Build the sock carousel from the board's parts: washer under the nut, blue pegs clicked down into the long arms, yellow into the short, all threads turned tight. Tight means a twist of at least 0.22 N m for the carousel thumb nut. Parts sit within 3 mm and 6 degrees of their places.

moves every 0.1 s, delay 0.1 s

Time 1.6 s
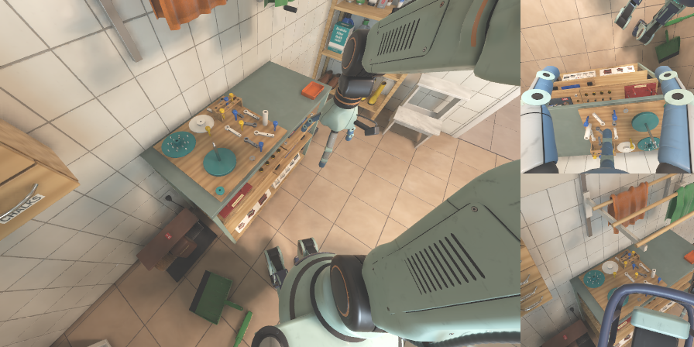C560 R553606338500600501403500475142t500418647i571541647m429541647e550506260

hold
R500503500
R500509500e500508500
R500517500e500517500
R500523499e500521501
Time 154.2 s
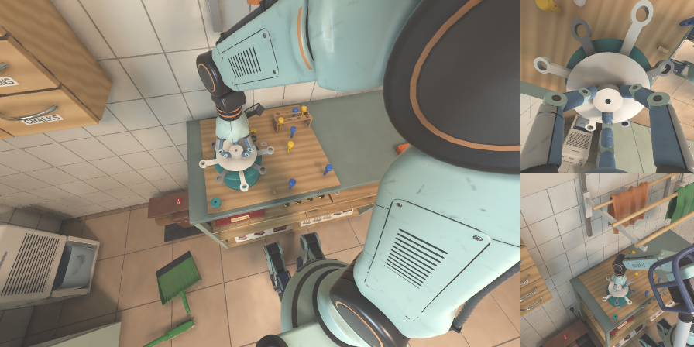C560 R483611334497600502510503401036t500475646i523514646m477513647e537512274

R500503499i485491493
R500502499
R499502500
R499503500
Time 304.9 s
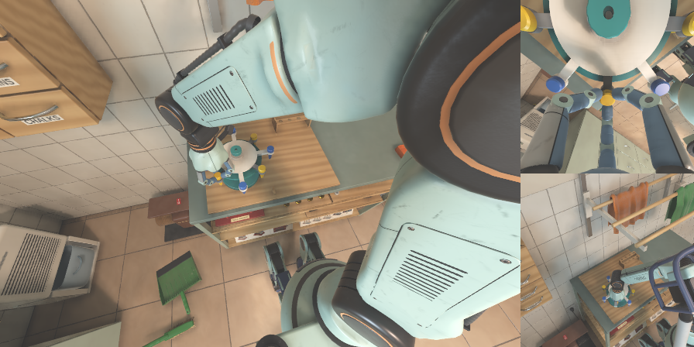C560 R470616314498600503548503412018t500484646i515508645m485509645e534511270

R500509499
R500512499
R500512500
hold
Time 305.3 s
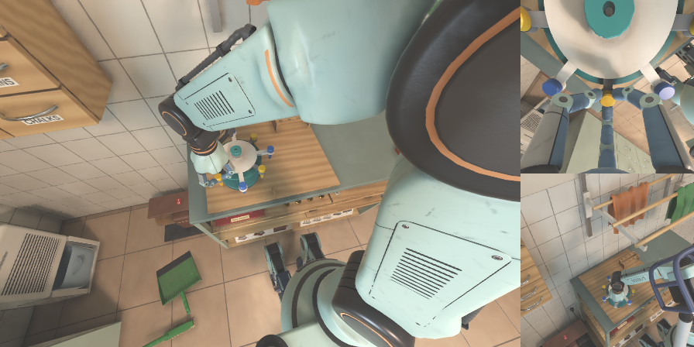C560 R470616314498600503548504412017t500484645i515508645m485509645e534511271

R500507499
R500503499
R500501500
R500499500
hold
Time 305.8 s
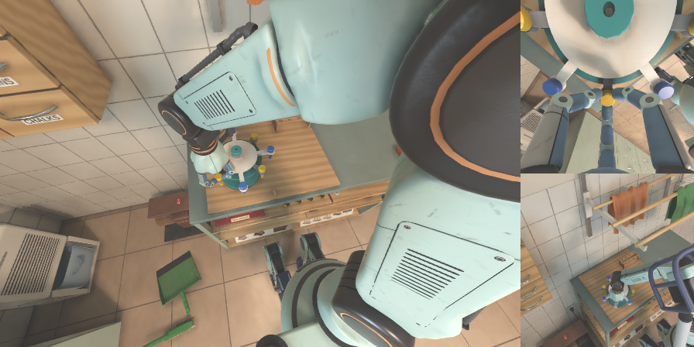C560 R471616314498600503548503412018t500483646i515508645m485509645e534511270

hold
R500499499t500513494i484491491m516491491
R500498499t500504498i494497497m506497497
Rt500499500i501501500m499501500
R499497500t500497500i502502500m497502500
R499490500t500496500i504503500m496502500
R500484500t500483500i515509500m485508500
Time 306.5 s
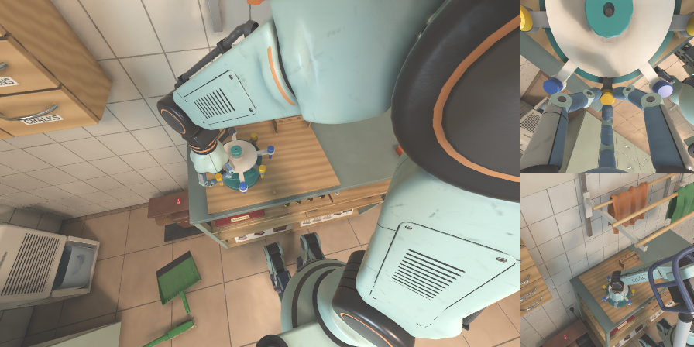C560 R470615314498600503548503412023t500480646i517509646m483510646e535511270

R500483501t500483501i516510501m485508501
R500484504t500487500i512507501m488507501
R498480516
R497476530
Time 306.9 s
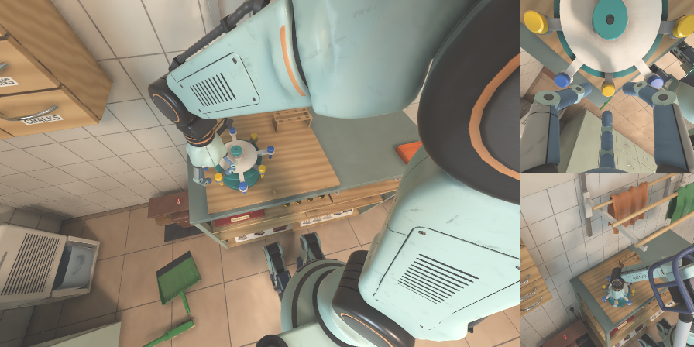C560 R470607315498600503548503412057t500463647i532518647m469518646e537510269

R496474540499501499500t500499500i501501500
R495474545
R495477543
R496479538500499500500
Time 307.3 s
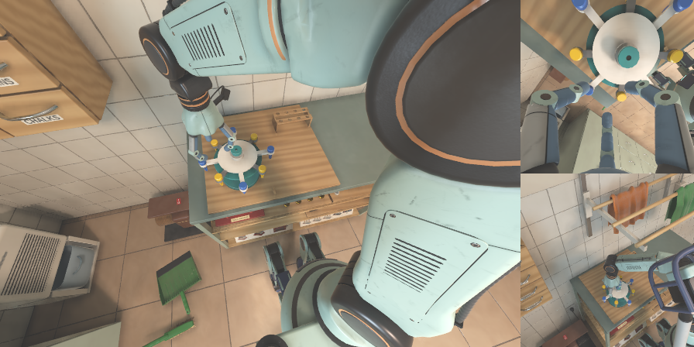C560 R469595332499600502548502412060t500462646i533519647m467519647e531515276

R497484528
R499491517500500500500
R499496508
hold
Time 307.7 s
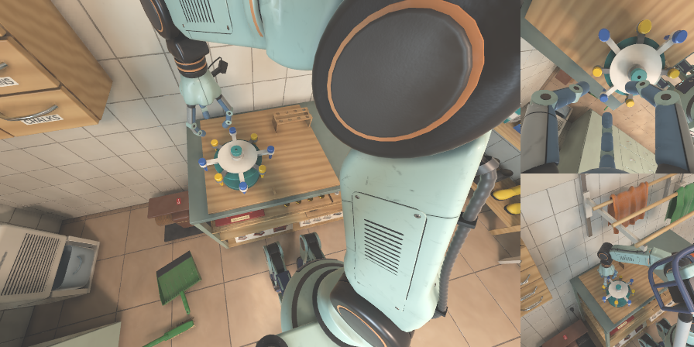C560 R468589343499600501548501412060t500462646i533519647m467519647e528518281

hold
hold
hold
hold
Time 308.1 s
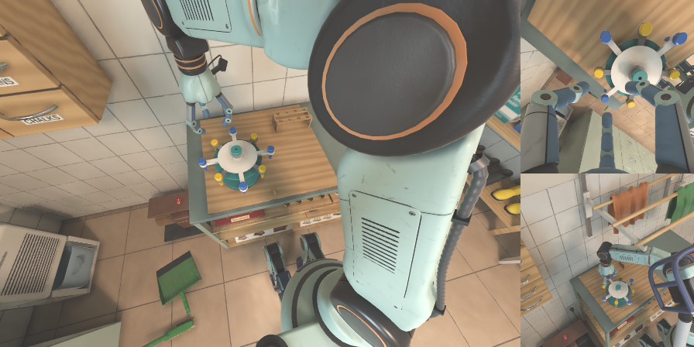C560 R467589343499600501548502412060t500462646i533519647m467519647e528518281

hold
hold
hold
hold
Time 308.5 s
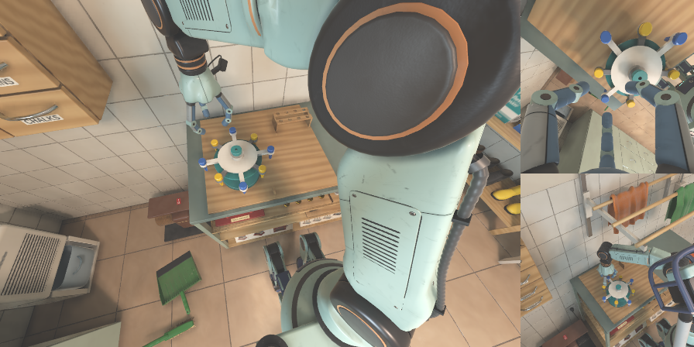C560 R467589343499600501548502412060t500462646i533519647m467519647e528518281

done
